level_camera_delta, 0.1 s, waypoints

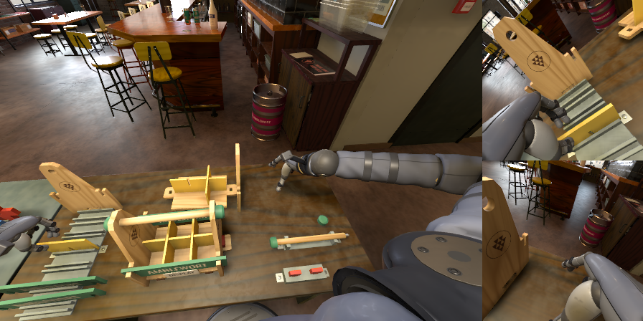R 130 524 431, -38 92 -2, -6 0 100, 96, tips 15 -12 123, 24 105 125, 7 106 126, -10 41 66, -21 39 59. L -577 549 203, 0 100 0, 9 0 -100, 22, tips 15 -29 124, 24 -65 125, 6 -66 125, -10 -40 66, -21 -39 59. Base. Camera 657, 0 72 70, 100 0 0

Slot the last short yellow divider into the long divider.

R500500500499500500500t500500501i500502500m500500500l500500500 L500520499500501500501i500500500m500500500r500500500l500500500 B500500500
